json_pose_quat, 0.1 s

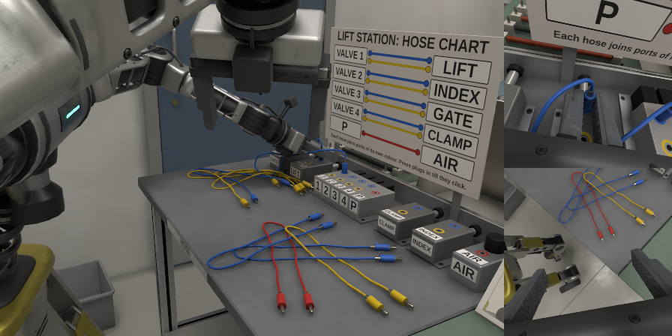R 356 -207 319, 10 51 -85, 96 -28 -5, 100. L 603 436 74, 84 22 -49, 25 -97 0, 12. Base. Camera 287 -673 431, 12 94 -33, 99 -12 0
{"right": {"position": [0.356, -0.207, 0.319], "rotation": [0.183, -0.774, -0.572, -0.202], "gripper": 0.100}, "left": {"position": [0.603, 0.436, 0.074], "rotation": [0.064, -0.855, -0.111, -0.502], "gripper": 0.012}, "base": [0.000, 0.000, 0.000]}

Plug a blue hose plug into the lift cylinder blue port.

{"right": {"position": [0.358, -0.206, 0.319], "rotation": [0.183, -0.774, -0.572, -0.201]}, "left": {"position": [0.603, 0.437, 0.058], "rotation": [0.063, -0.863, -0.111, -0.489], "gripper": 0.000}}
